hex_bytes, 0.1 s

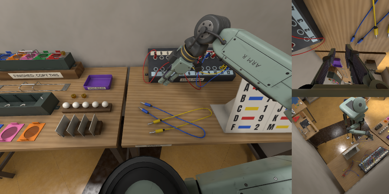R 86 315 413, -38 88 28, -20 22 -96, 29. Base. Head -2 47. Camera 1312, 0 73 68, 100 0 0

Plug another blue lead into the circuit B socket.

7FC87787675C819905C2C800800800800800
